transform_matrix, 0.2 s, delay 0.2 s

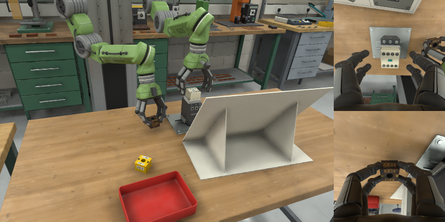R 502 -6 49, 29 3 -96, -10 99 0, 33, tips 19 -23 146, 18 25 146, -18 25 146, -18 -24 146. L 509 169 157, 0 1 -100, -14 -99 -1, 90, tips 19 52 147, 18 -53 147, -18 -53 147, -18 52 147. Base. Camera 1198 -315 536, -76 41 -50, 45 89 4
right matrix: -0.952 -0.103 0.290 0.502 -0.099 0.995 0.027 -0.006 -0.291 -0.003 -0.957 0.049; gripper: 0.033; thumb: 0.019 -0.023 0.146; index: 0.018 0.025 0.146; middle: -0.018 0.025 0.146; ring: -0.018 -0.024 0.146
left matrix: 0.990 -0.138 -0.003 0.509 -0.138 -0.990 0.007 0.169 -0.004 -0.007 -1.000 0.157; gripper: 0.090; thumb: 0.019 0.052 0.147; index: 0.018 -0.053 0.147; middle: -0.018 -0.053 0.147; ring: -0.018 0.052 0.147
base: 0.000 0.000 0.000

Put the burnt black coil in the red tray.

right matrix: -0.954 -0.071 0.291 0.555 -0.068 0.997 0.020 -0.035 -0.291 -0.001 -0.957 0.089; gripper: 0.018; thumb: 0.018 0.009 0.129; index: 0.018 -0.019 0.121; middle: -0.018 -0.021 0.120; ring: -0.018 0.020 0.121
left matrix: 0.992 -0.129 -0.004 0.502 -0.129 -0.992 0.006 0.207 -0.004 -0.005 -1.000 0.208; gripper: 0.095; thumb: 0.019 0.055 0.147; index: 0.018 -0.056 0.147; middle: -0.018 -0.055 0.147; ring: -0.018 0.055 0.147
